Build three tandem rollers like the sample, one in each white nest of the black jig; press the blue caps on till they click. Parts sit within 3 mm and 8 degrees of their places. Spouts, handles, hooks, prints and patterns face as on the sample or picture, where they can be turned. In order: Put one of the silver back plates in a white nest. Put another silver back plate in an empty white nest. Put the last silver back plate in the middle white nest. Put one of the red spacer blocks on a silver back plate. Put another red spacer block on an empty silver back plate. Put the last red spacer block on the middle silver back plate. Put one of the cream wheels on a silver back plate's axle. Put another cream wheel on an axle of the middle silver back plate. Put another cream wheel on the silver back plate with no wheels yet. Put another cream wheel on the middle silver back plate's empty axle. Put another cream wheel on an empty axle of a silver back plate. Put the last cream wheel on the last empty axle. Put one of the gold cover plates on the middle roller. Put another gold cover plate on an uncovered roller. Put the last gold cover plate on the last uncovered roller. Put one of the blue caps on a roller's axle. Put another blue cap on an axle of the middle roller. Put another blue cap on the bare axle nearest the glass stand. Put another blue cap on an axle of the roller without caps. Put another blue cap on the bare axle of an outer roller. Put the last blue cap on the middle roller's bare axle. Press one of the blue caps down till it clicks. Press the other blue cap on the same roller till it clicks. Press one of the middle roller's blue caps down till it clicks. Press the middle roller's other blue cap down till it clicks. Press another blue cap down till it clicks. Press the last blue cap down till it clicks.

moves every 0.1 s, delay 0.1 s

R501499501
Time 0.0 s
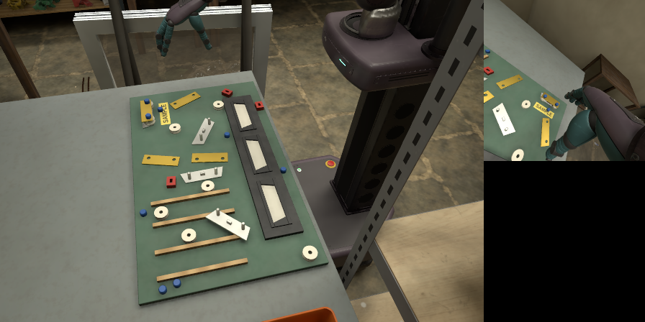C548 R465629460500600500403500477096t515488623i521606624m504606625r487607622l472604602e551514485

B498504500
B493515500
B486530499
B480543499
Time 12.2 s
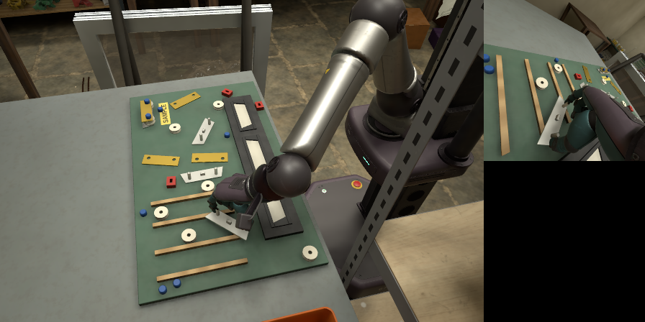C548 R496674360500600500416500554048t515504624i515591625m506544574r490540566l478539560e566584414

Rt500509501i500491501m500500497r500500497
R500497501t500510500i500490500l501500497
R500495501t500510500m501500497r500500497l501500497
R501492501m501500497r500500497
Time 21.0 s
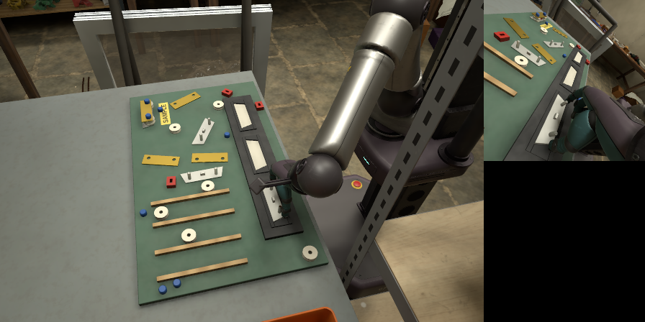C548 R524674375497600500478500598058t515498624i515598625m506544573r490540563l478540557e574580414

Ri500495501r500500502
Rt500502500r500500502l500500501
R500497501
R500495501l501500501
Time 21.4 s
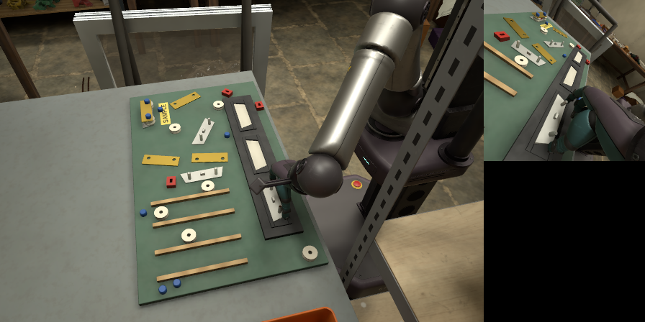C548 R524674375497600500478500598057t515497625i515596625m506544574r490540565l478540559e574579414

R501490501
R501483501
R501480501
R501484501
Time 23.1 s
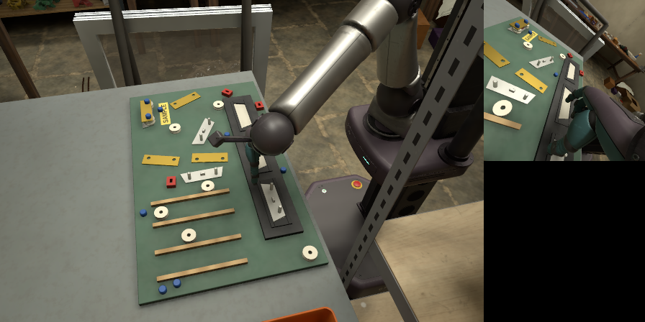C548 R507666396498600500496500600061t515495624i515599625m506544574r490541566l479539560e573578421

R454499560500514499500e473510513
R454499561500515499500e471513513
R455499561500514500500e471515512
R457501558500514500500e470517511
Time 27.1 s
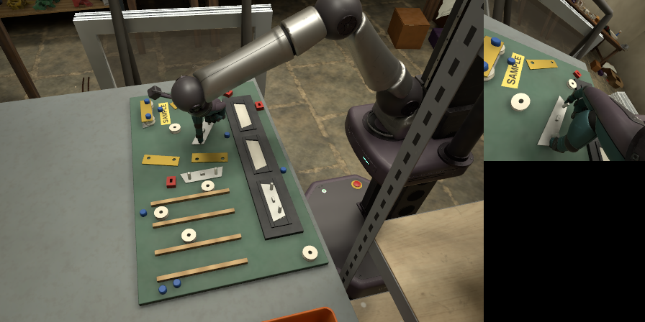C548 R477676435500600500527500596048t515504625i515590625m506544571r490540563l479540557e551590429

R507485505500497500500t500509500m500500497r500500497l501501498
R515484509500493500500m500500497r500500497l500500498
R525486516500487500500
R535491522500482501500m500500497r499501497l500500498
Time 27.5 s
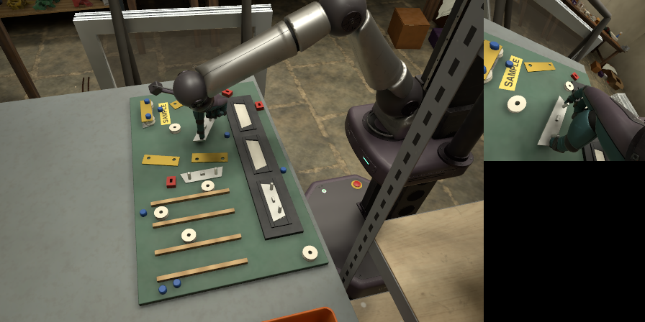C548 R478673436500600500524500597048t515504625i515590625m506544567r491540560l479540554e554587430

R542495526500479501500
R547498528500477500500
R546499528500477500500m500501498r500501499l500501499
R544499527500478500500
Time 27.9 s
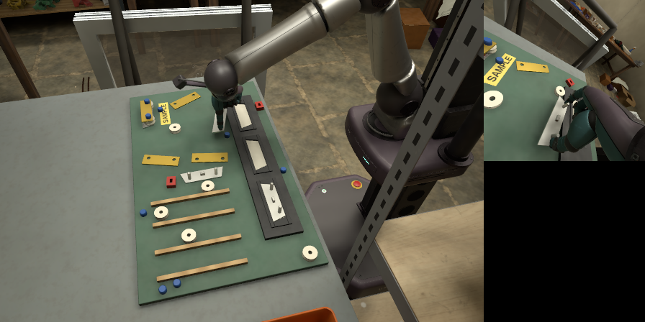C548 R488670442499600500507500600048t515504624i515590625m506544565r490541557l479540552e568577435

R537499523500482500500
R528499516500486500500r500501499l500501499
R517500510501491500500
R509500506
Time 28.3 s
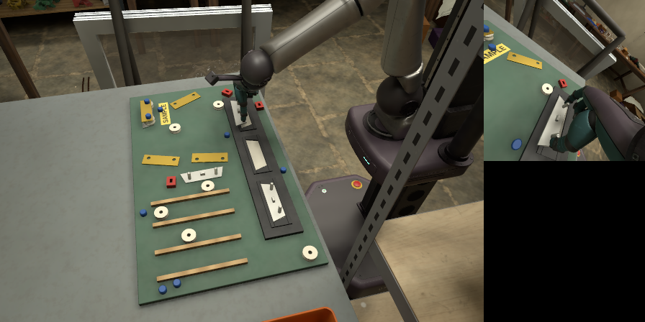C548 R502670451499600500482500598048t515504624i515590625m506545563r490542557l478542552e583570440

hold
hold
hold
hold
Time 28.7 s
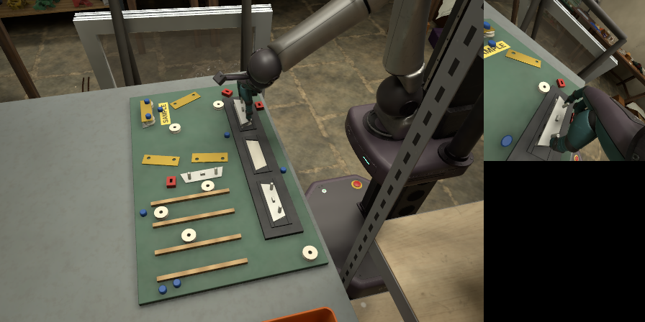C548 R504670452499600501478499597048t515504624i515590625m506545563r490542556l478542551e586570440

R501500500498500504500
R503503501497500511500
R504505501496500515500
R504506501497500513500
R503505501
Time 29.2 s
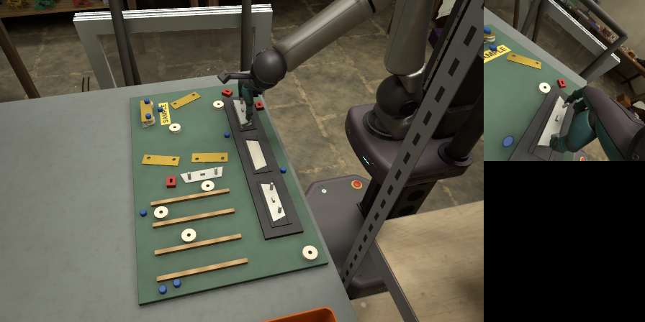C548 R504671452491600498478500597048t515504624i515590625m506545563r490542556l478542551e589569441

R502504501
R502503501
R503502501
R503501501
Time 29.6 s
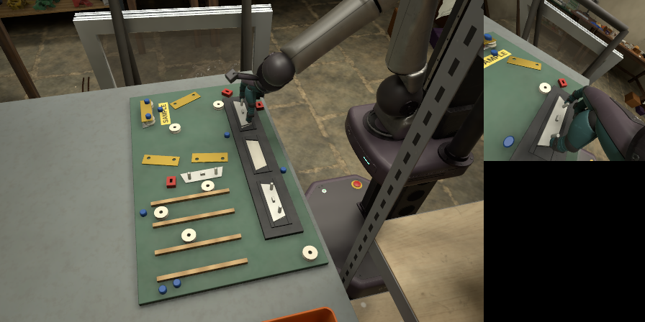C548 R505673452484599497478500597048t515504624i515590625m506545563r490542556l478542551e591569441

R503500501500500498500
R501500501501500496500
R499501501501500493500
R498502500502500491500
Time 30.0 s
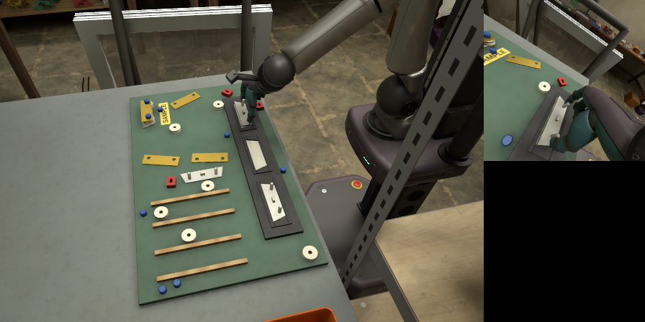C548 R505673452485599497478500597048t515504624i515590625m506545563r490542556l478542551e591569441

R497502500502500490500
R498503500502500492500
R499503500
R500503500
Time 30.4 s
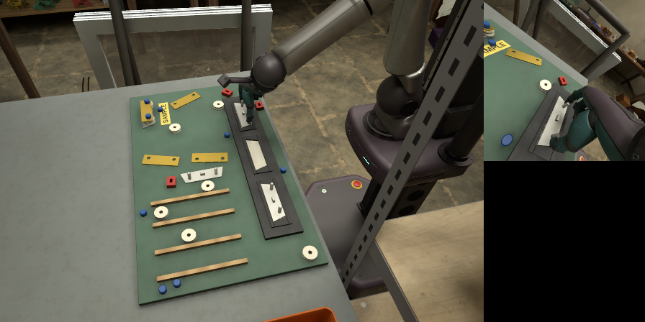C548 R505674452496600499478500597048t515504624i515590625m506545563r490542556l478542551e586570440

R500503500500500499500
hold
hold
R501500501
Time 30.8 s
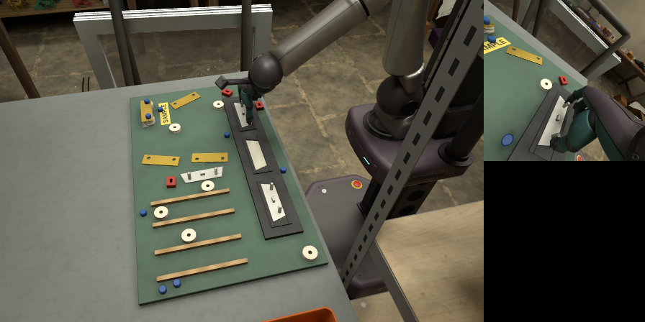C548 R505674452498600500478500597048t514504624i514590625m506545563r490542556l478542551e585570440

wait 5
Rt501505500i501495500
R501499501t500501500i500499500
R501497501t500498500i500502500
R500494500t500496500i500504500
R500490500t500492500i500508500m500499502r500499502l500499501
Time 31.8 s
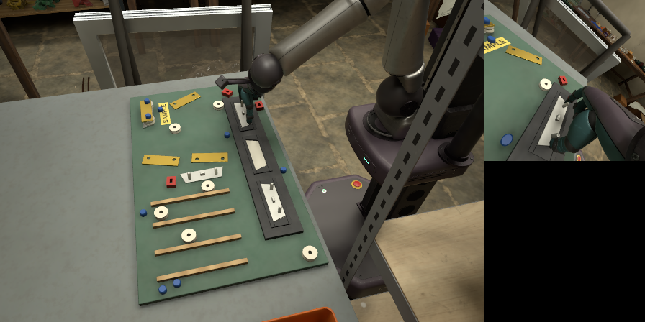C548 R505674452498600500478500597051t514502624i515591625m506545563r490542556l478542551e585570440

R500485500m500499506r500499504l500498503
R499481497500497500500i500504500m500498507l501498506
R498479494500494500500m500499507r500499507l501499503
R495484486500488500500m500500506r500499505
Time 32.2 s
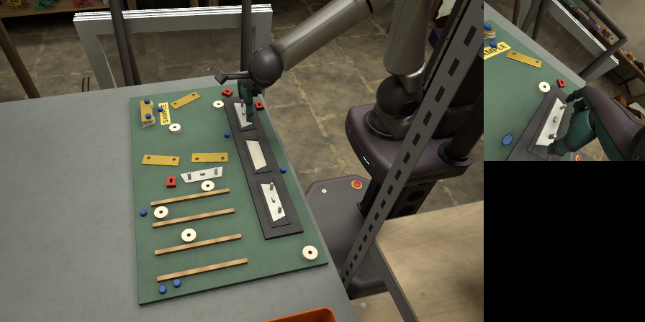C548 R504669452498600500476500597061t514495624i515599625m506543569r490541560l478540555e587569440

R491490480500484500500r500499505l500500502
R488496474500479500500
R487498472500477500500l500500503
R486499470500475500500
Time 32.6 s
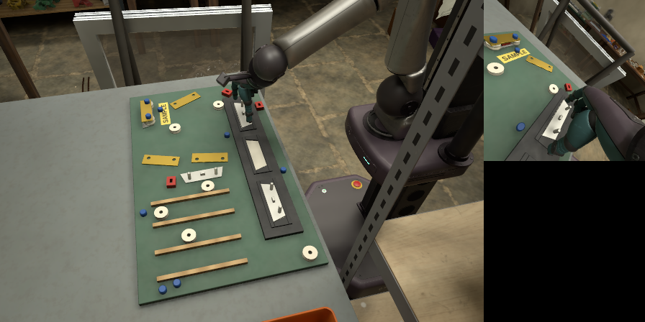C548 R501666445498600499460500591061t514495624i515598625m506543574r490540566l478540557e590569441

R486499470500475500500
R486499469500474500500l500499501
R486500470500474500500
R486500469500474500500
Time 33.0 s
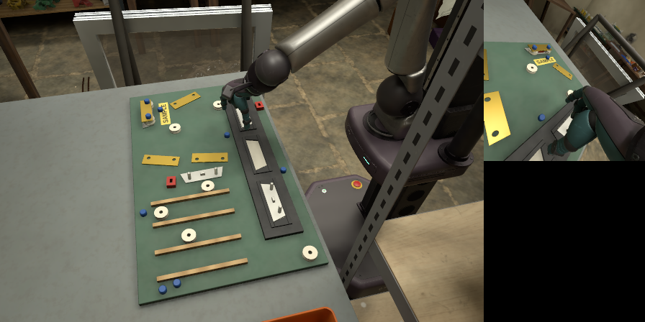C548 R497666436499600499436500577061t514495624i515598625m506543574r490540566l478539559e590569440

R486500469500475500500
R486499470500475500500
R487499470500475500500
R487499470500475500500
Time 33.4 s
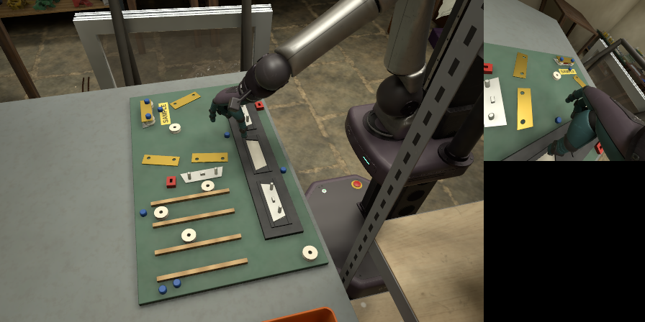C548 R492666426500600499417500556061t514495624i515598625m506543574r490540566l478539559e588569440

R486499470499475501500
R486499469499474501500
R486499469499474501500
R486499470500475500500
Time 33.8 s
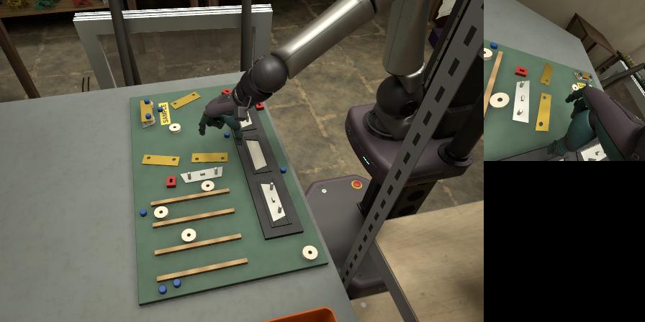C548 R487666416500600499405500531061t514495624i515598625m506543574r490540566l478539559e586570440

R486499470500475500500
R486499470500475500500
R486499470500475501500
R487501472500476501500
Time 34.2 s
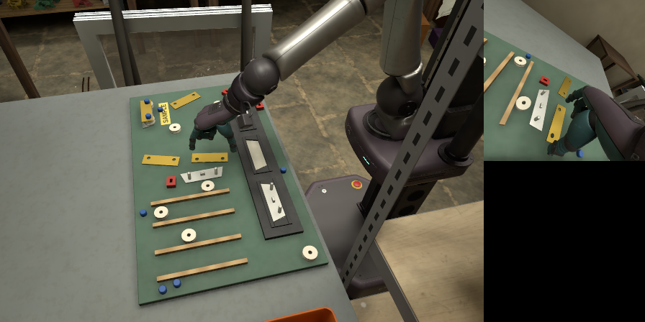C548 R483666406500600500400500503061t514495624i515598625m506543574r490540566l478539559e581571441

R489504474500478500500
R491509480500483500500
R494512486500488500500
R497510492
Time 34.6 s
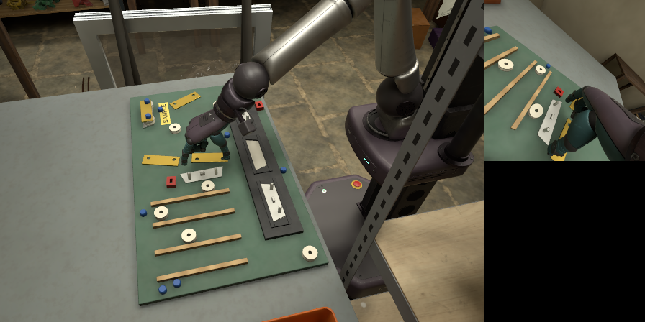C548 R479668398500600500402500482061t514495624i515598625m506543574r490540566l478539559e575573443

hold
hold
R500501501499499500500
R500500501
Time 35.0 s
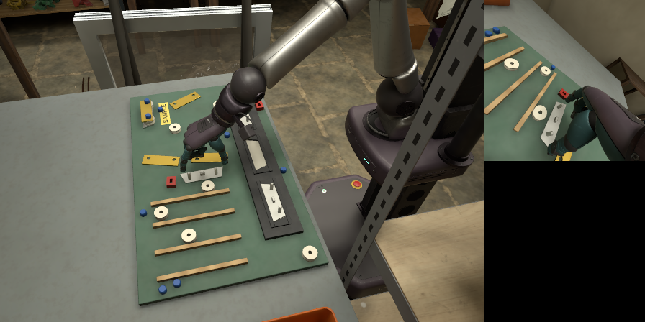C548 R478670396500600500403500476061t514495624i515598625m506543574r490540566l478539559e572575443

hold
hold
hold
R500502499
R499505497501500501500
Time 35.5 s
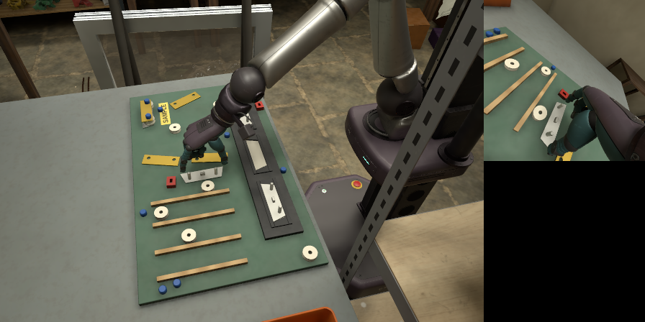C548 R478670396500600499403500476061t514495624i515598625m506543574r490540566l478539559e571575444

R499510496
R499514497
R500514499
R500512500
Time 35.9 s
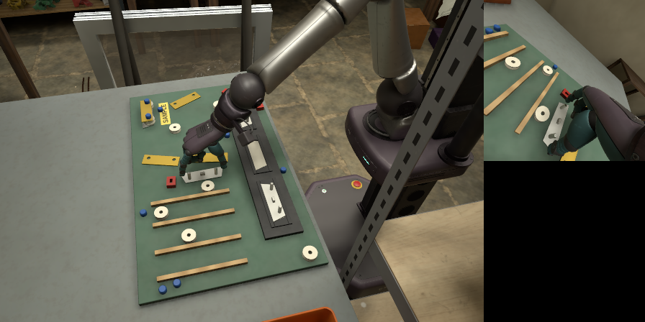C548 R478674395500600500403500476061t514495624i515598625m506543574r490540566l478539559e570576442

hold
hold
hold
hold
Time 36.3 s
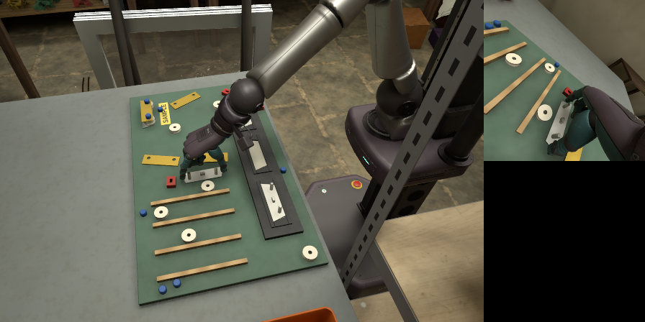C548 R477676395500600500403500476061t514495624i515598625m506543574r490540566l478539559e569576441

Rt500506500i500495500
hold
Ri500495500
Rt500505500i500495500
Rt500506500i500495500
Ri500495500
Rt500503500i500498500
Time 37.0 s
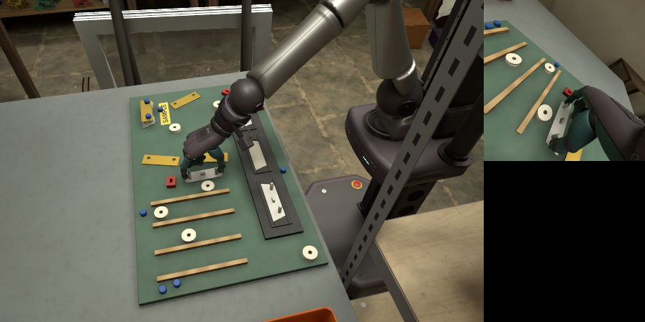C548 R477676395500600500403500476050t515502624i515591625m506543574r490540566l478539559e569576441

Rt501507501i501493501m500500498r500500498l501500499
Rt501509501i501491501m500500497r500500497l501501497
Rm500500497
Rt500510500i500490500m500500497r500500497
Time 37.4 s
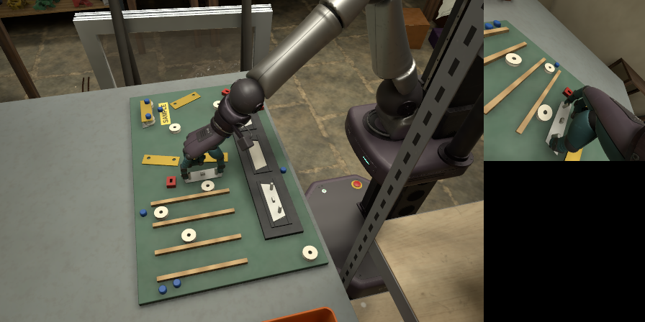C548 R477676395500600500403500476048t515503625i515590626m506543572r490540564l479539558e569576441

R501497501m500500497r500500497l500500498
R501493501m500500497l500500498e500499506
R502487501500499500500m500500497r500500497l500500498e503498508
R503484502500496500500m500500497l500501498
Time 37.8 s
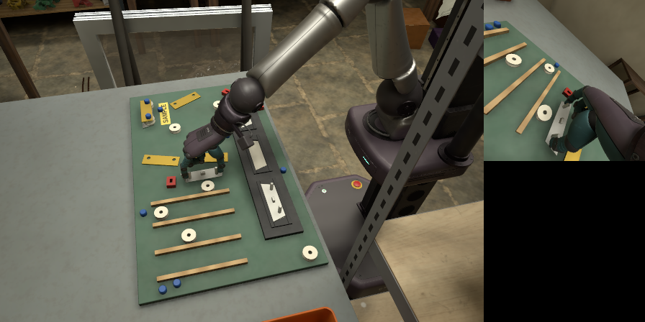C548 R477675395500600500403500476048t515504624i515590625m506543568r490540561l479540555e569576441

R507484504500492500500m500500497r500501497l500501498
R511487506500487500500
R516492509500482500500m500501498l500501498
R519496511500478500500m500501498r499501498
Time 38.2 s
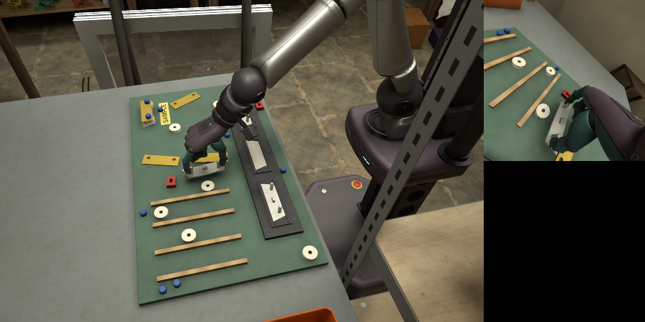C548 R480671396500600501406500467048t515504624i515590625m506544565r490541558l478541553e571575446

R520498512500475500500
R521499512500474500500
R521499511499473500500m500501499r500502499
R522499511499473500500
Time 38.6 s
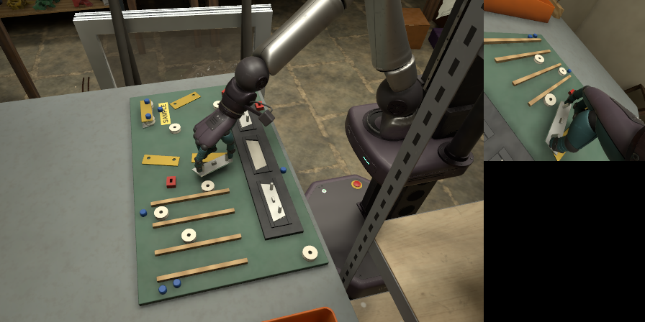C548 R486670399500600501418500443048t515504624i515590625m506545563r490542556l478542551e572576458

R521498511499474500500
R518498510500478500500
R512498507500486500500
hold
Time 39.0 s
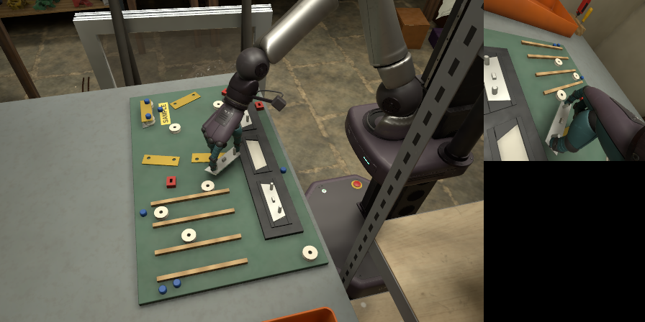C548 R492670402499600500436500423049t515504624i515590625m506545562r490543556l478542551e571580473

hold
hold
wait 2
Re501497494
Re505491484
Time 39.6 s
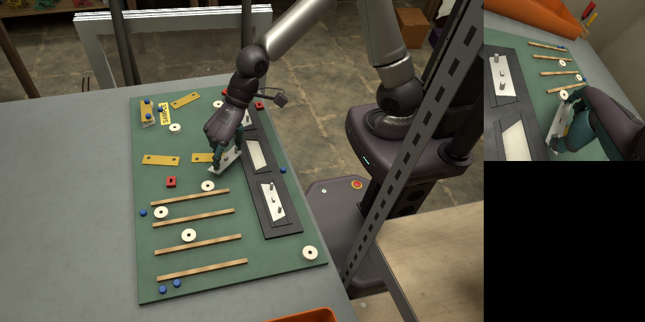C548 R493670403500600500439500421049t515504624i515590625m506545562r490543556l478542551e571582476

Re508487476
Re509486471
Re509487470
R500499500e509488470
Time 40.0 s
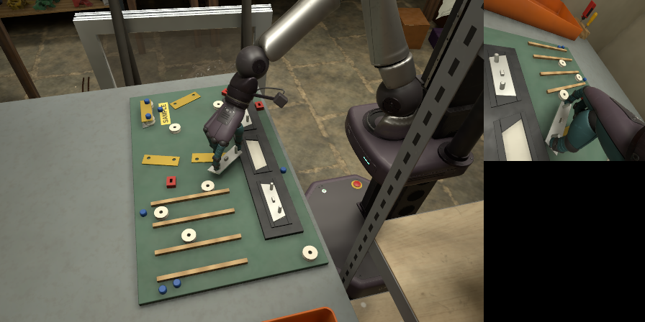C548 R493670403500600500439500421049t515504624i515590625m506545562r490543556l478542551e573578470

Rt499510500e509489470
Re508490470
Re507492474
hold
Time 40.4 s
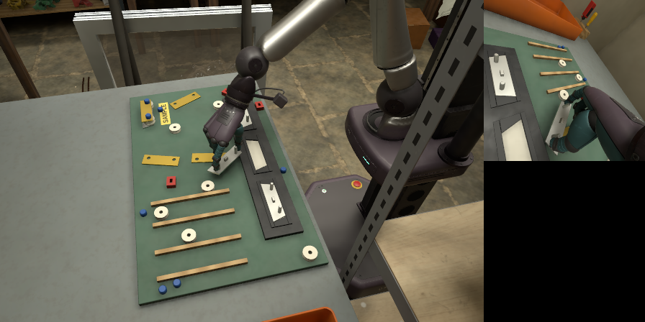C548 R493670403500600500439500421049t514504624i515590625m506545562r490543556l478542551e576575461

hold
hold
hold
hold
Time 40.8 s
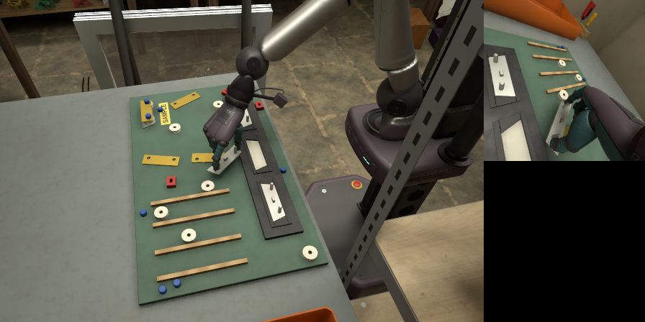C548 R493670403500600500439500421049t514504624i515590625m506545562r490543556l478542551e577573457

R508499504500492500500
R514499507500484500500
R520499511500477500500
R521499511500474500500
R522499512500474500500
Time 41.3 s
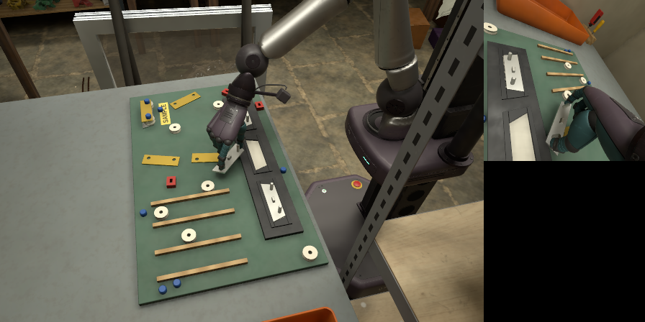C548 R496670404500600500449500414049t514504624i515590625m506545562r490543556l478542551e577574460

R521499511500474500500
R521499511500474500500
R521499511500474500500t501510500
R521499512500474499500
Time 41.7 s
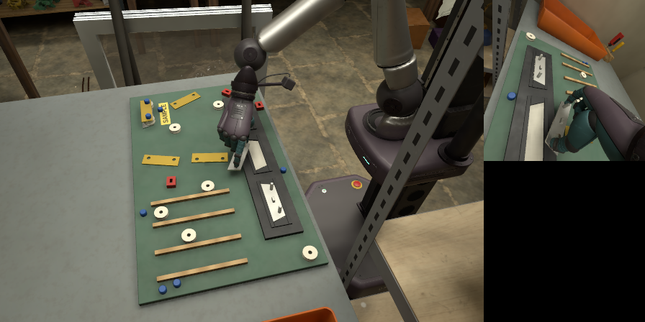C548 R502670408499600500476500403049t514504624i515590625m506545562r490543556l478542551e577575466

R522499511500474499500
R521499511500475499500
R519500510500477500500
R515500508500482500500
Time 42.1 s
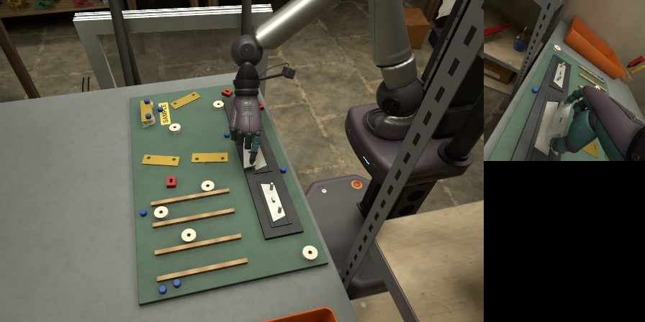C548 R508670411499600500501500400049t514504624i515590625m506545562r490543556l478542551e576577470

R511500506500487500500
hold
R504499502
hold
